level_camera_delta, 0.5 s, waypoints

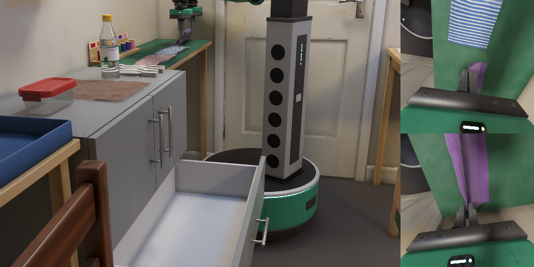R -48 261 2603, 0 100 0, -97 0 23, 8. L -97 262 2405, 1 100 0, -97 1 23, 2. Base. Camera 1127, 0 32 95, 100 0 0

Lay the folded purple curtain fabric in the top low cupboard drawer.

R490453459500512499496 L472452464500511500498 B500500500
